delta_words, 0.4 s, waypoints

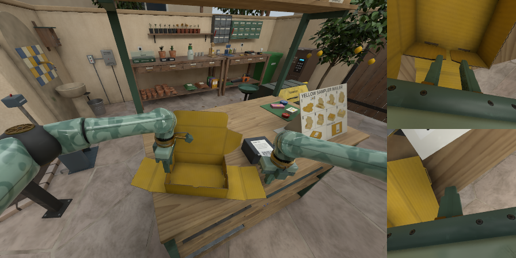R 306 489 296, 0 100 0, 100 0 -9, 0. L -102 436 329, -2 100 -8, -9 -8 -99, 33. Base. Head 0 37. Camera 513, 0 60 80, 100 0 0

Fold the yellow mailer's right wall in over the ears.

R left 28 up 10 away 3 open 1 L left 1 down 12 near 2 tipaway 0 open 3 B500500500
